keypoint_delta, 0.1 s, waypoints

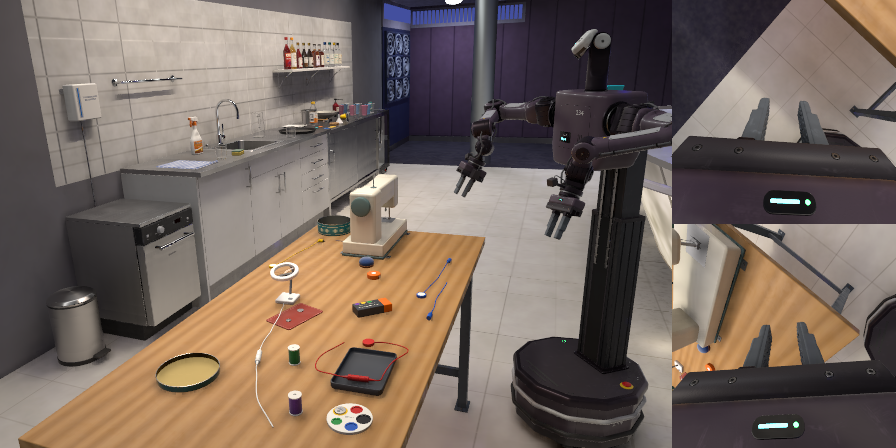R 502 546 2200, -45 89 -3, 86 44 27, 30. L 666 545 1618, -40 89 -22, -29 10 95, 34. Base. Camera 1531, -1 29 96, 100 3 0

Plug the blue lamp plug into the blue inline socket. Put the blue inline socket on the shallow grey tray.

R499500500500501500501501499 L499500500501501500501501500 B530552462
